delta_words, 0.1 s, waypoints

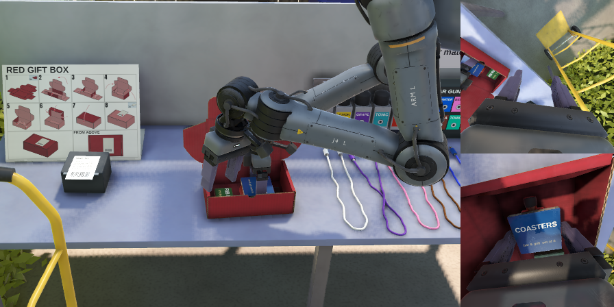R 100 953 1265, 0 100 0, 12 0 -99, 94. L -8 714 968, -17 98 3, -74 -11 -66, 60. Base. Camera 997, 1 56 83, 100 -2 0

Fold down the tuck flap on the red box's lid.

R up 34 L right 0 tipaway 0
